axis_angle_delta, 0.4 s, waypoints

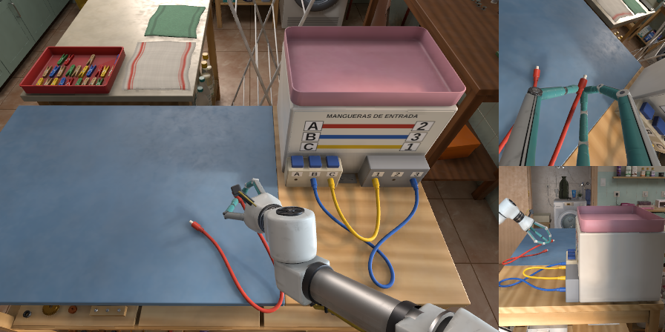R 498 -342 102, 68 23 -70, 32 -95 0, 7, tips 0 -14 198, 8 6 197, 0 5 196. Camera 90 -315 771, 61 -7 -79, -12 -99 0

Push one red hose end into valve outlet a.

position: -0.8 -10.4 -2.2; rotation: 0.01 0.00 -1.00 18.8; gripper: 3.5; thumb: 0.0 2.7 -1.1; index: -3.1 -2.0 -1.7; middle: 2.5 -2.0 -1.5
